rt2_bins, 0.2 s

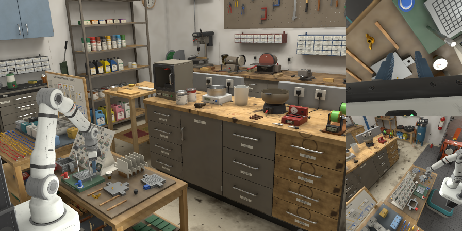R 424 162 144, -1 0 -100, 53 85 0, 38. Base. Camera -426 -1359 954, 68 68 -29, 70 -72 -5

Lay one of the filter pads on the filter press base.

0 161 113 136 127 128 64 166 128 128 128
